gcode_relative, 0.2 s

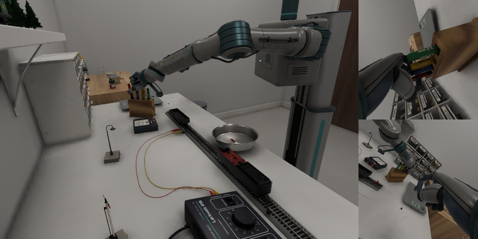R 499 -176 154, 36 12 -92, 88 27 38, 0, tips 33 78 94, 29 110 116, 5 28 74, -8 26 69, -19 29 64. L 749 -29 119, 88 -9 -48, 10 99 0, 0, tips 18 -37 104, 20 -57 104, 7 -32 70, -8 -28 64, -17 -31 57. Camera 523 945 364, 0 -92 -38, -100 3 -5

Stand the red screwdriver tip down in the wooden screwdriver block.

T2 G91 G1 X0.3 Y-0.1 Z2.0 A-0.1 B-0.4 C0.0 S0.0
